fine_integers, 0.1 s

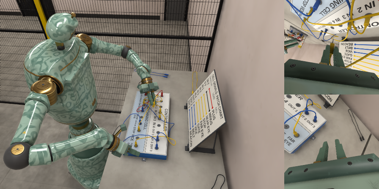R 479 -347 187, 68 18 -71, 66 -55 50, 22. L 527 4 186, 36 -71 -60, 81 56 -18, 12. Base. Camera 607 -852 1024, -13 73 -67, 99 15 -2
47871,-34674,18697,23662,13628,10889,2158,52678,367,18570,9778,21031,-7093,1158,0,0,0

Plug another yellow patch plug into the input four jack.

47872,-34709,18677,23664,13632,10904,2158,55350,-3393,16181,8910,21517,-4618,0,-21,-24,5
